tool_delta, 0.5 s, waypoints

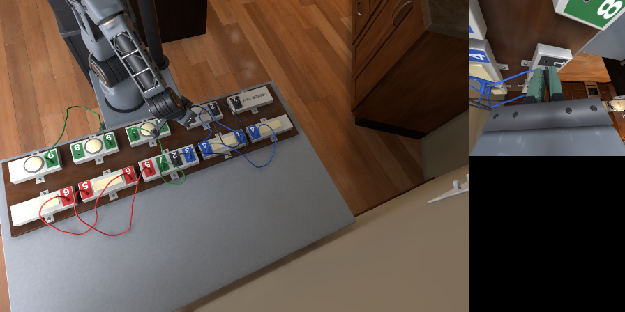R -75 799 500, 26 89 36, -81 0 59, 11. Base. Camera 867, 10 91 41, 99 -11 0

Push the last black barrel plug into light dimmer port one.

R509500517500500500489 B500500500
